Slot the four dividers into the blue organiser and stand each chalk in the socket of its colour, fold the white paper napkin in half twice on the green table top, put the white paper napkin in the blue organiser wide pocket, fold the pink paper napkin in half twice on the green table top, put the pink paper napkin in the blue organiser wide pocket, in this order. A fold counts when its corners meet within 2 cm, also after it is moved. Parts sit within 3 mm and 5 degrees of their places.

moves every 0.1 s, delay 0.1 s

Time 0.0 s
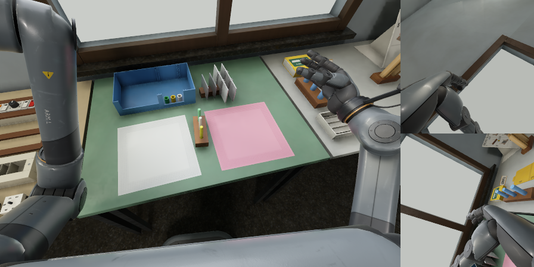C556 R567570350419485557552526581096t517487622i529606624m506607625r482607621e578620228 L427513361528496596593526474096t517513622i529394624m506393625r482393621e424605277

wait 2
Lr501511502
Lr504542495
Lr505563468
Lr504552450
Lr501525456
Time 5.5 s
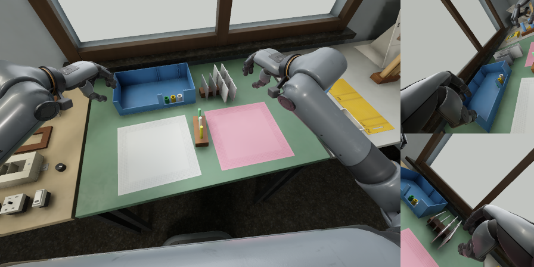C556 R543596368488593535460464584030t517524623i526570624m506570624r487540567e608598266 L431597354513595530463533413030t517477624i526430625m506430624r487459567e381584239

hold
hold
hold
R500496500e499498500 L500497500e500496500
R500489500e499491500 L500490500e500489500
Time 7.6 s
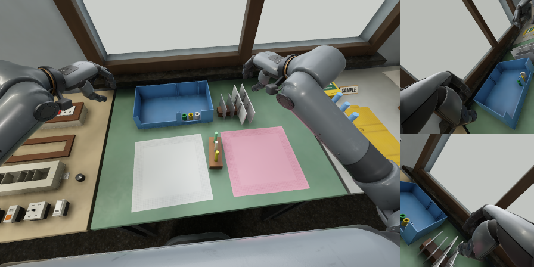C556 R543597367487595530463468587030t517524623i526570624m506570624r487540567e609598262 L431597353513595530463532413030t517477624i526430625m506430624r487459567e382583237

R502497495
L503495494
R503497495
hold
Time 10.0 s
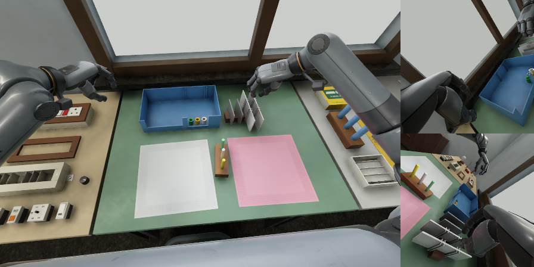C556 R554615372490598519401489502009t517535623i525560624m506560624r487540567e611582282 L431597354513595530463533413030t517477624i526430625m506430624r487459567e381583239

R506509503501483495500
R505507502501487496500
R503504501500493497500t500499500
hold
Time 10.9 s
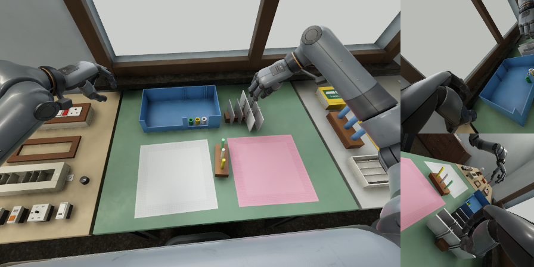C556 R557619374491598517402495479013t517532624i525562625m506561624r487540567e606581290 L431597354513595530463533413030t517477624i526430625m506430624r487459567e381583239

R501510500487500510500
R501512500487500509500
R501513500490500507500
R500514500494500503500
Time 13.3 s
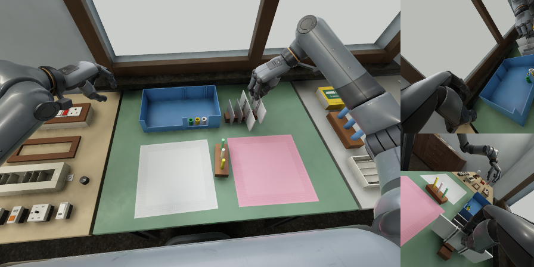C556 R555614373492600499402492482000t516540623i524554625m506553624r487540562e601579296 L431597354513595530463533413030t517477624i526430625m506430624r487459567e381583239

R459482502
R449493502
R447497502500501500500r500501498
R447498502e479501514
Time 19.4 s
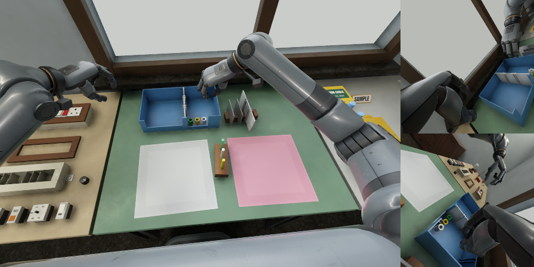C556 R515617374490596525402494483013t516532624i525562625m506561625r487540567e591586300 L431597354513595530463533413030t517477624i526430625m506430624r487459567e381583239

R552501496499498500500
R550503497497498500500
R545504498496498500500
R538504498495499500500
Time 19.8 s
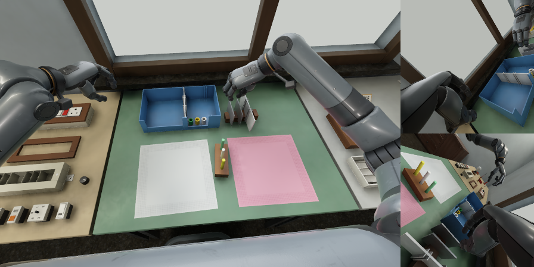C556 R537618372489597524402494481013t516532624i525562625m506561625r487540567e602584291 L431597354513595530463533413030t517477624i526430625m506430624r487459567e381583239

R530503498495499500500
R521502499
hold
R502500500499500500500
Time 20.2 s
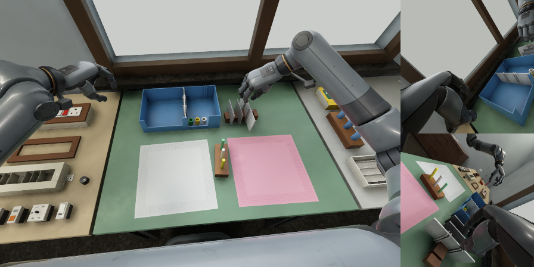C556 R548619371488598519402492480013t516532624i525562625m506561625r487540567e606583289 L431597354513595530463533413030t517477624i526430625m506430624r487459567e381583239

hold
hold
R501506501494500501500
R502512503487500502500
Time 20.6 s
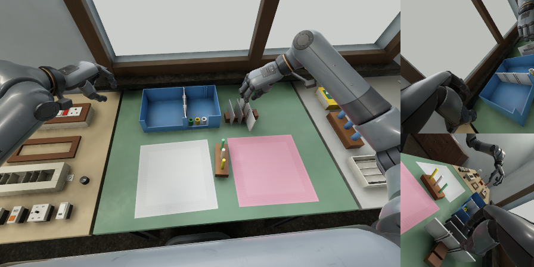C556 R548619371488598517402492480013t516532624i525562625m506561625r487540567e606583289 L431597354513595530463533413030t517477624i526430625m506430624r487459567e381583239

R501516503485500503500
R501518503488500501500
R500517501493500499500
R500513500498500497500
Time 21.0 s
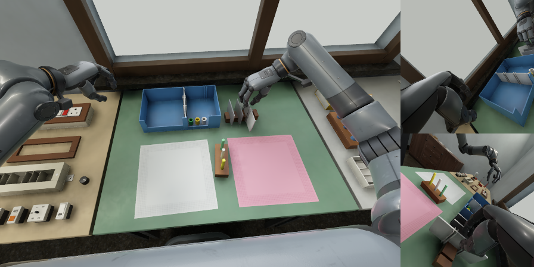C556 R549626372485599498403485482013t516532624i525562625m506561625r487540567e600583295 L431597354513595530463533413030t517477624i526430625m506430624r487459567e381583239

R500507499
R500502500501500499500
hold
hold
R498500499500500498500t501504500i500496500m500497500
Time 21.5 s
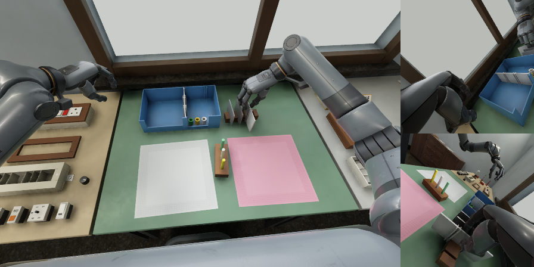C556 R549629372488599498402488482013t516532624i525562625m506561625r487540567e598584296 L431597354513595530463533413030t517477624i526430625m506430624r487459567e381583239

R497500499500500497500t501506500i499494500m500494500
R497499499501500497500t500506500i499493500
R497499500t500506500i499493500m500494500
R499500500500500499500i500496499
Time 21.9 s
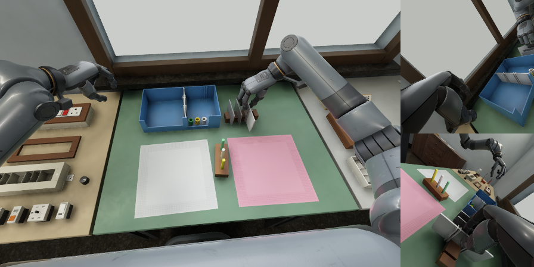C556 R548629372491600498402491482003t517537624i524557625m506557625r487540567e598583296 L431597354513595530463533413030t517477624i526430625m506430624r487459567e381583239

Rt501508497i500495498m500497498r500500499
R500500500t502515494i499493496m500494496r500500497
R500498500t503520491i499490496m500492495
R500486500i499490496r500500497
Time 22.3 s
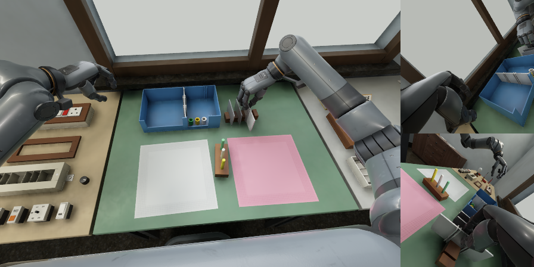C556 R548629372492600498402492482000t517539624i524555625m506554624r487541566e598583296 L431597354513595530463533413030t517477624i526430625m506430624r487459567e381583239

R500473500i499489496m500491496r500500497
R499461500t502518493r500500497e507484503
R497457500r500500497
R483464502500501500500
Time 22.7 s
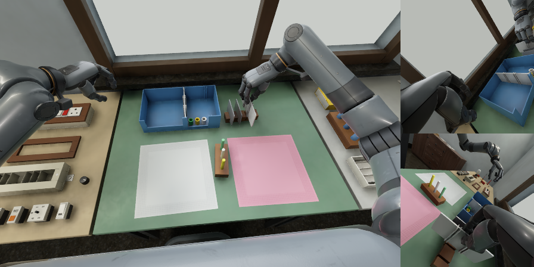C556 R548619372492600499402492482000t517540623i524555625m506554624r487541562e600580297 L431597354513595530463533413030t517477624i526430625m506430624r487459567e381583239

R468476505m500492496r500501497
R457488508500501500500
R453495509
R453498508500502500500r500501498
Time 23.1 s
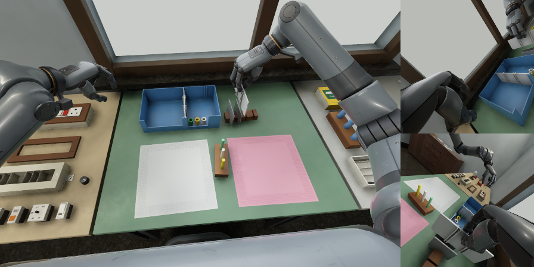C556 R536607374492600499402492483000t516540623i524554625m506554624r487541558e596577302 L431597354513595530463533413030t517477624i526430625m506430624r487459567e381583239

R455498507500502500500
R462499506
R468500505501501500500
R476503504
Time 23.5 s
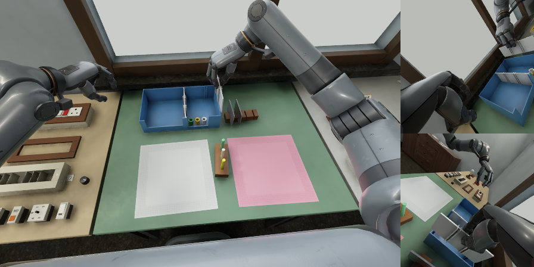C556 R517607377493600498401493485000t516540623i524554625m506554624r486542557e585577308 L431597354513595530463533413030t517477624i526430625m506430624r487459567e381583239

R483505503
R492505501
hold
R501499500500501500500
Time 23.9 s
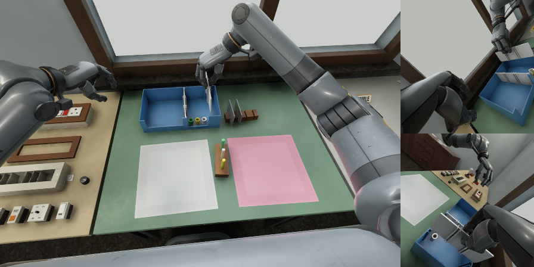C556 R509609378493600499401493486000t516540623i524554625m506554624r486542556e580577310 L431597354513595530463533413030t517477624i526430625m506430624r487459567e381583239

hold
hold
R501506500500500502500
R501513501499501503500
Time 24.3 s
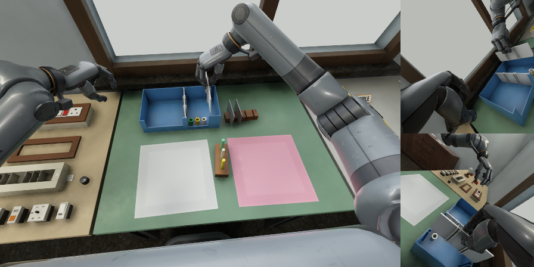C556 R509609378493600499401493487000t516540623i524554625m506554624r486542556e580577310 L431597354513595530463533413030t517477624i526430625m506430624r487459567e381583239

R501515500
R500513500
R500508500
hold
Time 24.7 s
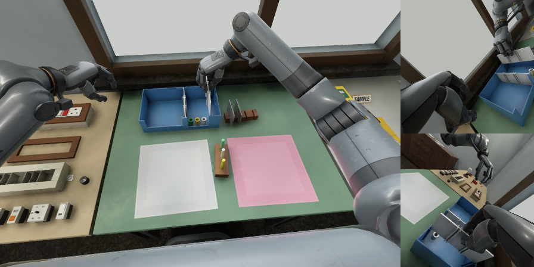C556 R509614378490600498401490488000t516540623i524554625m506554624r486542556e579580309 L431597354513595530463533413030t517477624i526430625m506430624r487459567e381583239

hold
hold
hold
R500507499
R500515499
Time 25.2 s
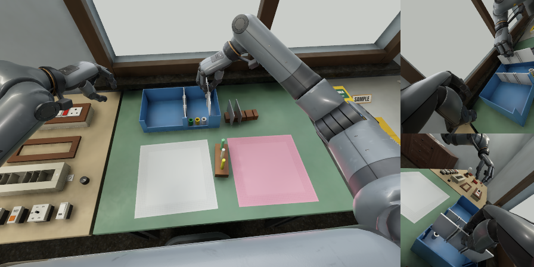C556 R510615379490600498401490488000t516540623i524554625m506554624r486542556e579580309 L431597354513595530463533413030t517477624i526430625m506430624r487459567e381583239

R500520500
R500519500e500504498
R500519500
R500518500
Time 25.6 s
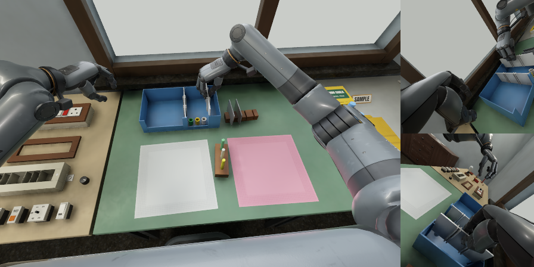C556 R510622378490600498401490488000t516540623i524554625m506554624r486542556e579582308 L431597354513595530463533413030t517477624i526430625m506430624r487459567e381583239

R500516500
R500513500
R500507500
hold
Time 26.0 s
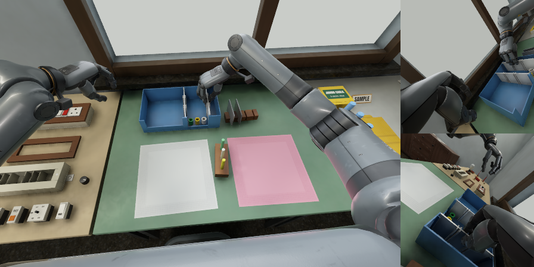C556 R510629378490600498401490488000t516540623i524554625m506554624r486542556e578584307 L431597354513595530463533413030t517477624i526430625m506430624r487459567e381583239

hold
Rt502510497i500494498m500496498
Rt501500500i500499500m500499500
Rt500499500i500501500m500501500
R500501499t500499500i500502500m500502500
Rt500499500i500502500m500503500
Rt500498500i500503500m500503500
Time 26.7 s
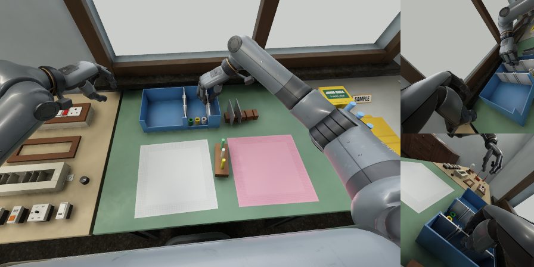C556 R510630378490600498401490487001t517537624i524556625m506555624r486542556e578584307 L431597354513595530463533413030t517477624i526430625m506430624r487459567e381583239

Rt500494500i501506500m500505500r500499504
Rr500499505
Rt500497500i500503500m500503500r500499505
Rm500502500r500499506
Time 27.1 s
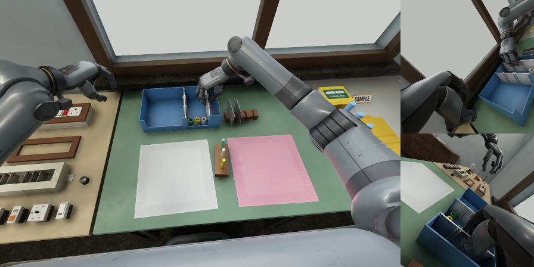C556 R510630378490600498401490488011t517533624i525561625m506560624r487541559e578584307 L431597354513595530463533413030t517477624i526430625m506430624r487459567e381583239

Rr500499505
hold
Rr500500502
hold
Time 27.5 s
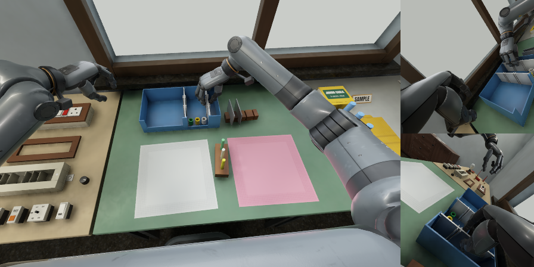C556 R510630378490600498401490488013t517532624i525562625m506562624r487540566e578584307 L431597354513595530463533413030t517477624i526430625m506430624r487459567e381583239

R503494499501500501500
R508484497502500501500
R519480492505499501500
R531483486508497501500
